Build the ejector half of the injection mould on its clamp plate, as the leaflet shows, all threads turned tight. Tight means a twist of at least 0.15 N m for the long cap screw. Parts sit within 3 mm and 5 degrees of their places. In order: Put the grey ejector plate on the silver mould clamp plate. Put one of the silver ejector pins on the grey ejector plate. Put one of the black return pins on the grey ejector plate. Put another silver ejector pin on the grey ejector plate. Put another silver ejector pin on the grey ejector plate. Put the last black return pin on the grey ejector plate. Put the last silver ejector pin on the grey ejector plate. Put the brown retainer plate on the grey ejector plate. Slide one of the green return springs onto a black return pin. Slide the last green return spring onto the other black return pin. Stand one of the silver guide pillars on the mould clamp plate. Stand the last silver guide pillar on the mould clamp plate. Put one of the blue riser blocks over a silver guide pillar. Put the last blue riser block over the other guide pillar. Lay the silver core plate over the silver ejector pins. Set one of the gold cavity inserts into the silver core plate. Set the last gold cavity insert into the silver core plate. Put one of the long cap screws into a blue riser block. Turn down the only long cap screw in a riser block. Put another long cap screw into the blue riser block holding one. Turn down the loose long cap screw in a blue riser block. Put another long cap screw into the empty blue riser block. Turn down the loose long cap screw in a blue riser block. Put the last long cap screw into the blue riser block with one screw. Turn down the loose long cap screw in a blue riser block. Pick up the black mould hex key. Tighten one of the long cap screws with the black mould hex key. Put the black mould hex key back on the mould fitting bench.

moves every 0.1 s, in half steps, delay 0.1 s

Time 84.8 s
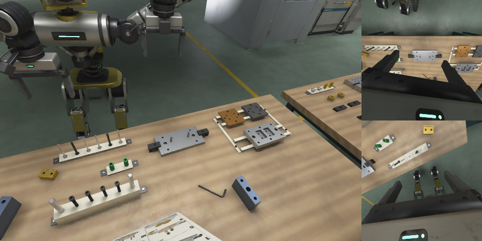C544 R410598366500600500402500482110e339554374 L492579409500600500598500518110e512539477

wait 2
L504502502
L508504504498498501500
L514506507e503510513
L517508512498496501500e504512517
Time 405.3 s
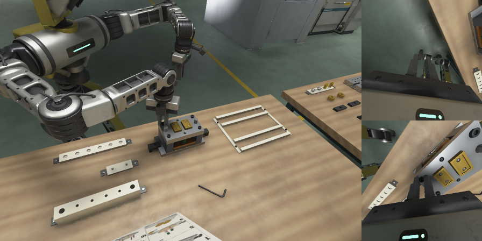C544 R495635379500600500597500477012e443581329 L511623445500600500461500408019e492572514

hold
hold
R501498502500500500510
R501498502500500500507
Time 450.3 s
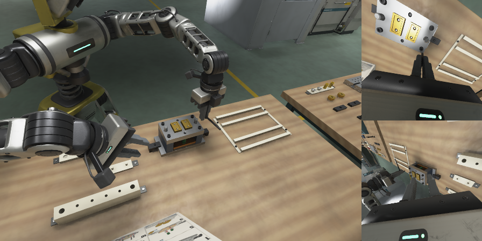C544 R485602325555571544445571456028e384577297 L532620376501600500578500562005e496561439

L500514500500478500500
L500510500
hold
L500500500500500500500
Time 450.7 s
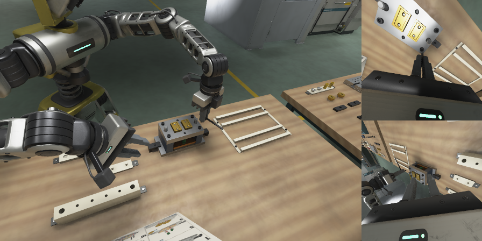C544 R485602325556571544445571456028e384577297 L532622376501600500569500573005e496562438

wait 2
L500510500
L500522500
L500528500
L500526500
L500522500
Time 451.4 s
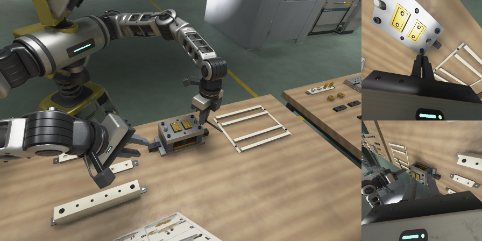C544 R485602325555571544445571456028e384577297 L532627376501600500569500572005e496564438

L500514500500502500500
L500508500500514500500
L500506500500528500500
L499506498500534500500e500500500
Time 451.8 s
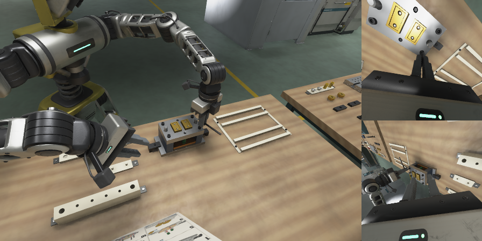C544 R485602325556571544445571456028e384577297 L532629376501600500572500570005e497565438

L497506500500536500500
L497506500500536500500
L496506498501536502500
L499506498501536502500
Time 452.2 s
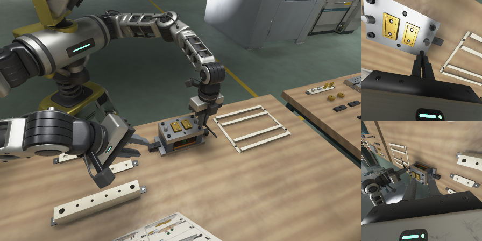C544 R485602325556571544445571456028e384577297 L532629376501600500587499549005e497565439

L499506498500534500500
L500506500500522500500
L500506500
hold
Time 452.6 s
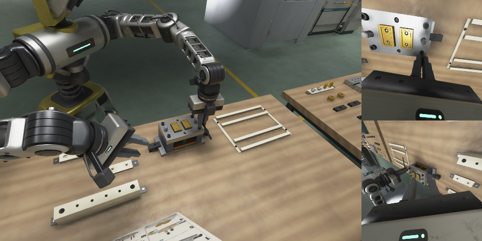C544 R485602325556571544445571456028e384577297 L531629375500600500596500529005e497566438

hold
L497506500500516500500
L497504500500530500500e500498503
L497504500498536501500
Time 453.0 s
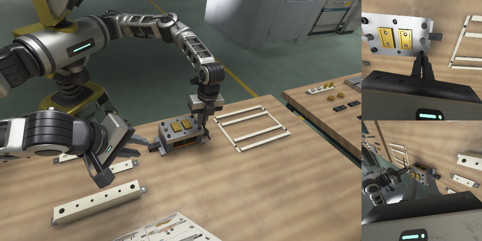C544 R485602325556571544445571456028e384577297 L531629375501600500598499522005e497566439

L499504498500536500500
L499504498500536500500
L499504498501536502500
L497504500501536502500
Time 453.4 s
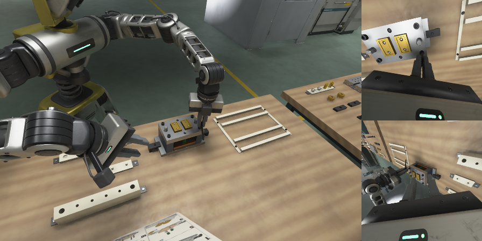C544 R485602325556571544445571456028e384577297 L531629375500600500600500493005e497566439

L497504500500534500500e501500502
L498504501500522500500
L498504501500510500500
hold
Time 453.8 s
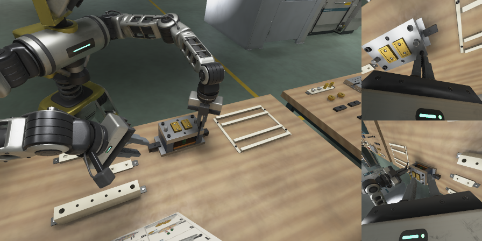C544 R485602325556571544445571456028e384577297 L531629375500600500597500477005e497566439

hold
L498504501500514500500
L497504500500528500500
L498504501501536502500
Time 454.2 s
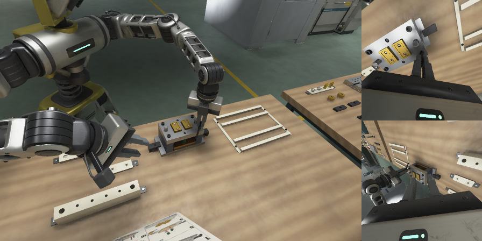C544 R485602325556571544445571456028e384577297 L530629375501600500594499467005e498566440

L498504501501536502500
L498504501500536500500e501498502
L497504503500536500500
L497504503500536500500
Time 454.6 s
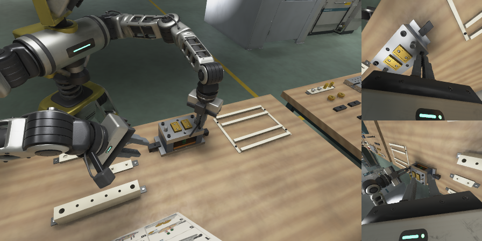C544 R485602325556571544445571456028e384577297 L530629376501600500583499444005e498566440

L498504501501534502500
L500504500501522502500
hold
hold
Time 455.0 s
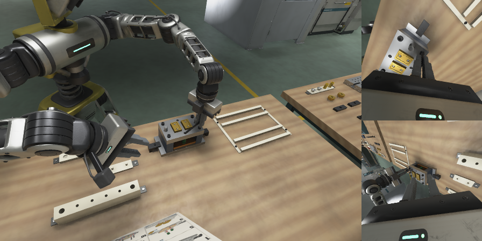C544 R485602325556571544445571456028e384577297 L530629376500600500573500431005e498567440

L498504501498516501500
L498504501498530501500
L497504503500536500500
L497504503500536500500
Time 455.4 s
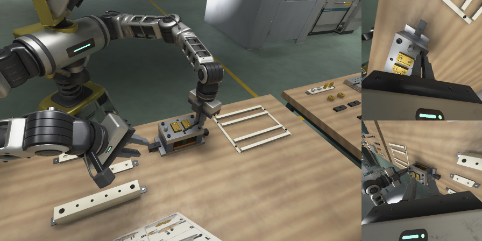C544 R485602325556571544445571456028e384577297 L529629376500600500560500420005e498567441

L497504500500536500500e500498500
L499504498500536500500
L500504500500536500500
L500504503500534500500
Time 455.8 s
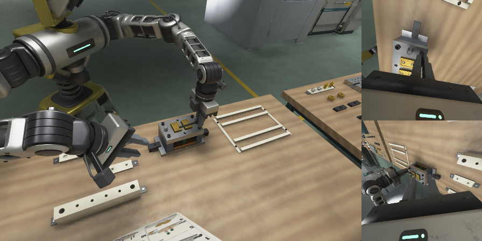C544 R485602325556571544445571456028e384577297 L529629376500600500540500409005e498567441

L500504503501522502500
hold
hold
L497504500500514500500
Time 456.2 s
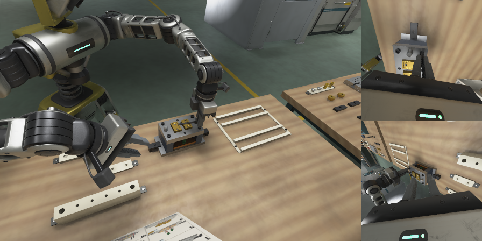C544 R485602325556571544445571456028e384577297 L529629376500600500528500404005e499568441

L497504500500528500500
L498504501500536500500
L501504502500536500500
L503504503500536500500e501498502
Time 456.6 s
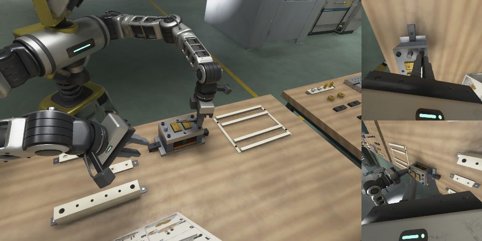C544 R485602325556571544445571456028e384577297 L529629377500600500506500400005e499568442

L503504503500536500500
L503500503500536500500
L501500502500534500500
L501500502500524500500
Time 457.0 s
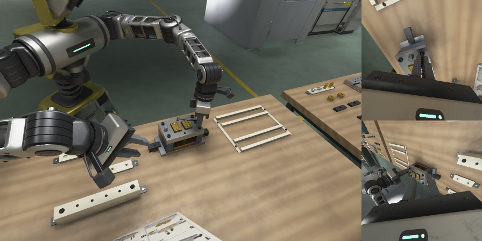C544 R485602325556571544445571456028e384577297 L529630377500600500484500401006e499568442

hold
hold
L501502502499518498500
L501504502499532498500
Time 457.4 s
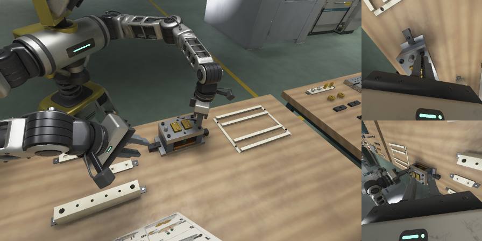C544 R485602325556571544445571456028e384577297 L529630377500600500474500403006e499569443

L501504502500538500500
L501504502500538500500
L501504502497526500500
hold
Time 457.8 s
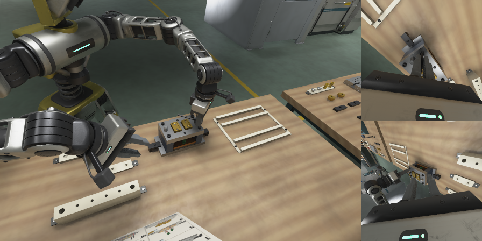C544 R485602325556571544445571456028e384577297 L529630377500600501454500411007e500569443

hold
L501504502500496500500e499494498
L501504502500488500500
L500504500500478500500
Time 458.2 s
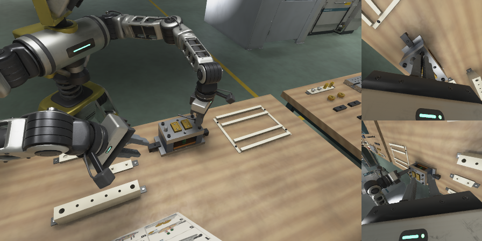C544 R485602325556571544445571456028e384577297 L529630377500600500457500410007e500569443

L500504500498474501500
L500504500498478501500
L500504500500482500500
hold
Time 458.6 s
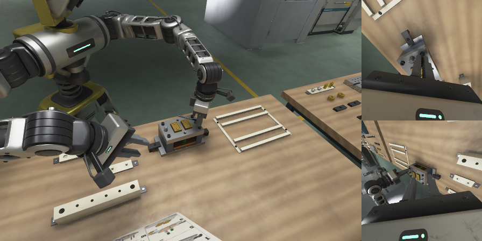C544 R485602325556571544445571456028e384577297 L529630377500600500474500404006e500569443

L500500500500496500500
L497486500500496500500
L494474499500490500500
L487470500500478500500
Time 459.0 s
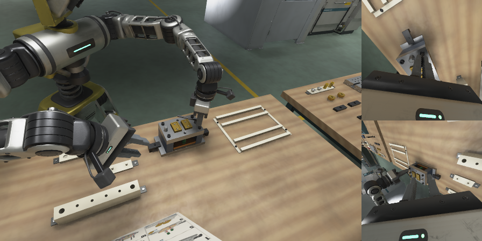C544 R485602325555571544445571456028e384577297 L529629377500600500477500403006e500568443

L479476499500464500500
L472484500500450500500e499476511
L464488501501438502500e498474510
L459490500501428502500e497478513
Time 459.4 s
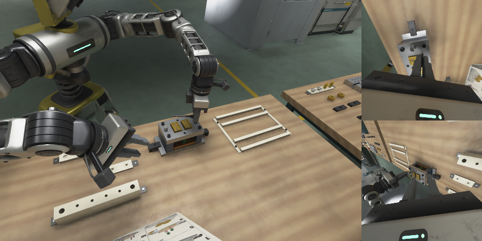C544 R485602325555571544445571456028e384577297 L524624377500600500507500400005e499564445

L456492500500422500500e497476513
L454492501500420500500e496474511
L454490501500420500500e495474509
L454492501500420500500e494474508
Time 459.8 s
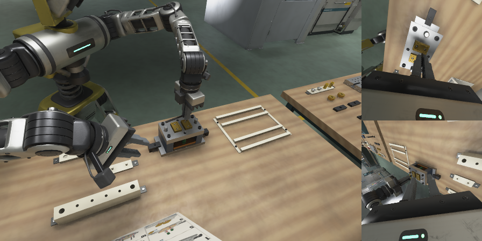C544 R485602325555571544445571456028e384577297 L515622378500600500559500419005e499559447

L454492501498418501500e492472506
L454492501500418503500e490472503
L456490500501420502500e487472497
L458492499500424500500e487474497
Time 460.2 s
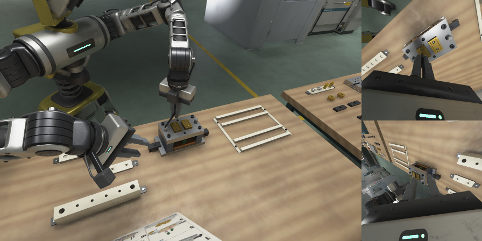C544 R485602325555571544445571456028e384577297 L504620378500600500596500473005e496551448

L460496499500430500500e489476499
L467502501500440500500e490482498
L474506500500454500500e492486496
L482514500498470501500e495494497
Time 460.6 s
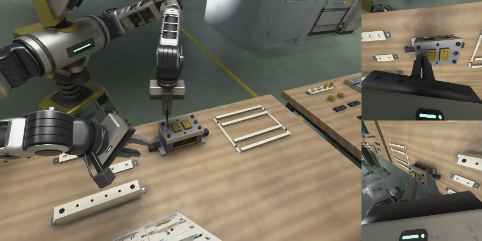C544 R485602325555571544445571456028e384577297 L497620378501600500599499517005e494547448

L490516500498482501500
L496512501
hold
hold
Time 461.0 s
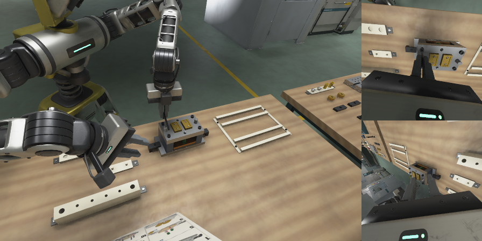C544 R485602325556571544445571456028e384577297 L495623378500600499597500525005e494547447

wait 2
L500510500503500500500
L500520500
L500528500
L500526500
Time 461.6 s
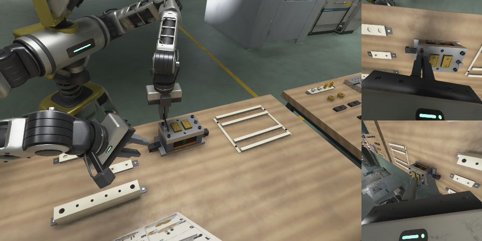C544 R485602325556571544445571456028e384577297 L495625378500600501597500525005e494548446

L500520500
L500514500500502500500
L498510501501514502500
L498506501501528502500
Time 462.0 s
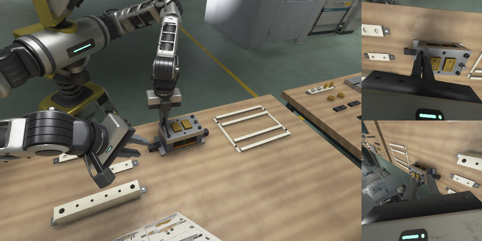C544 R485602325555571544445571456028e384577297 L495629378500600501597500524005e495550446

L498506501500534500500
L497506500500536500500e502504499
L497506500500536500500
L497506500500536500500
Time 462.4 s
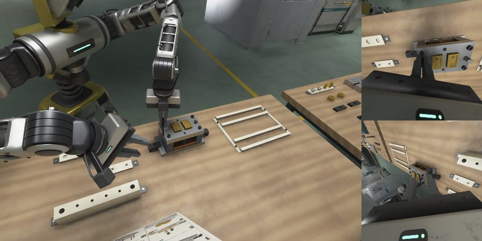C544 R485602325556571544445571456028e384577297 L495629378500600501600500503005e496552446

L497506500500536500500
L498506501500534500500
L498506501501522502500
hold
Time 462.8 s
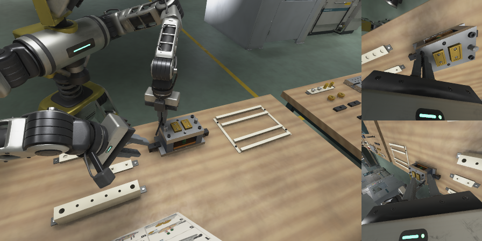C544 R485602325556571544445571456028e384577297 L494629378501600501597499477005e496553446

hold
L498504501500516500500
L498504501500530500500
L498504501498536501500e501502502
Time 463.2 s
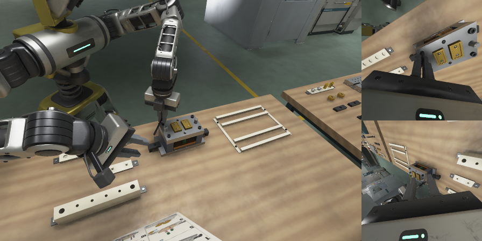C544 R485602325556571544445571456028e384577297 L494629378501600502594500467005e497554446

L500504500500536500500
L500504500500536500500
L500504500500536500500
L500500500500536500500
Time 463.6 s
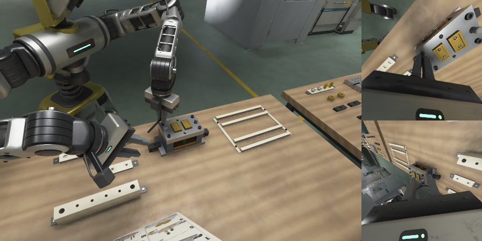C544 R485602325556571544445571456028e384577297 L494630378501600501584500446005e497554447

L500498500500534500500
L500498500500520500500
L500498500499510498500
hold
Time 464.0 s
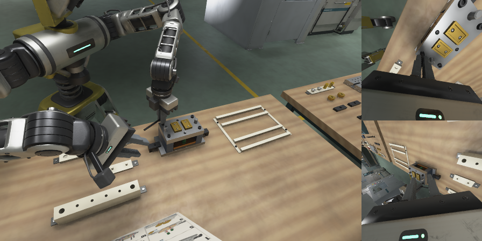C544 R485602325555571544445571456028e384577297 L494630378500600502572501430006e498556447

hold
L500502500499518498500
L500504500499532498500
L498504501499540498500e503502503
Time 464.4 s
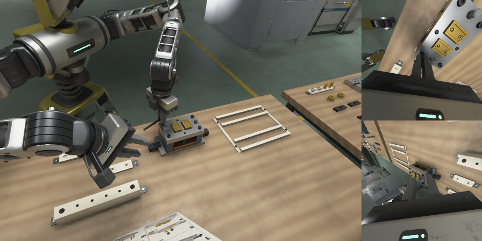C544 R485602325556571544445571456028e384577297 L494630378501600501566500425006e498556447

L500504503499538498500
L500504503499526498500
hold
hold
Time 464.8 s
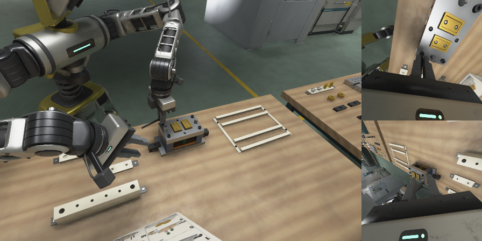C544 R485602325556571544445571456028e384577297 L494630378501600500551500414008e498557448

L500504500500496500500
L500504500500486500500
L500504500500476500500
L502504499499472498500
